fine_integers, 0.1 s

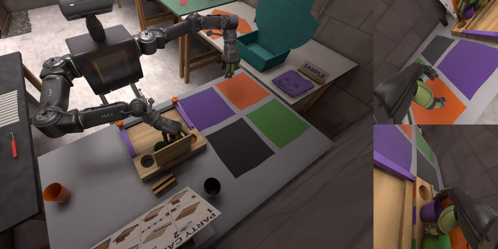R 574 80 77, 43 -3 -90, 52 83 21, 67, tips 15 6 124, 24 87 126, 6 88 126, -10 40 62, -21 39 57. L 385 497 144, 0 0 -100, -93 36 0, 56, tips 15 -11 125, 24 -82 125, 6 -82 125, -10 -41 66, -21 -39 60. Base. Camera 882 -80 725, -46 31 -83, 54 84 1
57444,8041,7709,7982,25868,1331,6678,1451,568,12420,2413,8731,12559,640,8759,12585,-1001,4012,6206,-2138,3895,5691,38474,49730,14385,17779,-25880,-10,5625,1540,-1102,12463,2387,-8210,12541,612,-8244,12543,-970,-4053,6571,-2117,-3916,5965,0,0,0

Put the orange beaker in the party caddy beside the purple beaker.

57440,8036,7728,7982,25865,1332,6663,1469,621,12421,2408,8770,12527,638,8790,12580,-1001,4013,6478,-2090,3903,5855,38456,49744,14384,17779,-25881,-5,5613,1546,-1111,12465,2384,-8216,12538,608,-8256,12543,-973,-4057,6586,-2089,-3918,5966,0,6,0
